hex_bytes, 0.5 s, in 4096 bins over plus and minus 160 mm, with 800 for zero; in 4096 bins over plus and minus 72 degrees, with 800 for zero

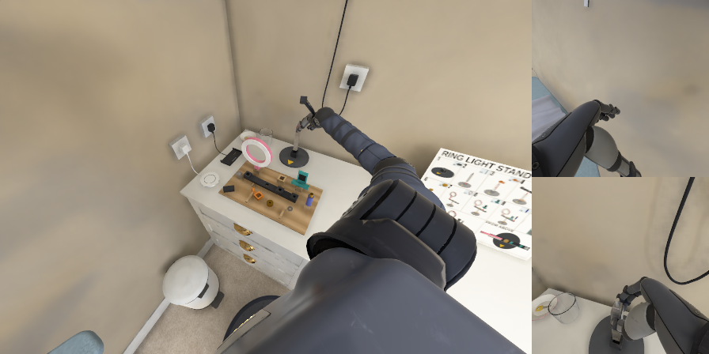R 165 509 752, -49 83 28, 49 -1 87, 14, tips 15 33 124, 24 62 125, 7 62 125, -11 43 56, -22 42 51. L -625 276 -131, -35 62 70, 89 0 45, 96, tips 15 12 123, 21 -106 124, 4 -106 125, -13 -107 122, -28 -104 102. Base. Head -42 49. Camera 705, 0 76 65, 100 0 0

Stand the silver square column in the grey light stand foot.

7E67F7828800800800FE8800800800800800800800800800800800800800800800800800800800800800000800800800800800800800800800800800800800800800800800800800800
